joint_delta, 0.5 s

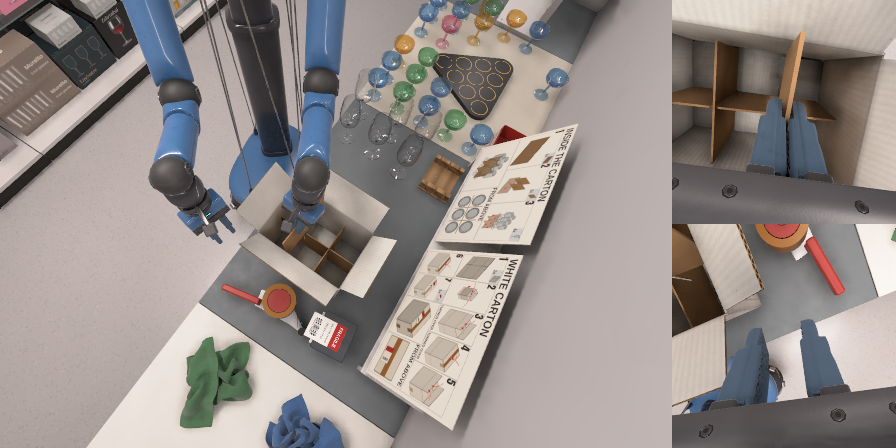R joints -5 29 90 9 -103 153, 638 -130 317, 25 18 -95, 58 -81 0, 30. L joints -13 31 80 8 -99 149, 638 58 282, 19 -19 -96, -71 -70 0, 6. Torso joints 822. Base. Camera 908 56 1105, -30 12 -94, 16 98 7

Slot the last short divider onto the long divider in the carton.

L498490487494527518494 B500500500
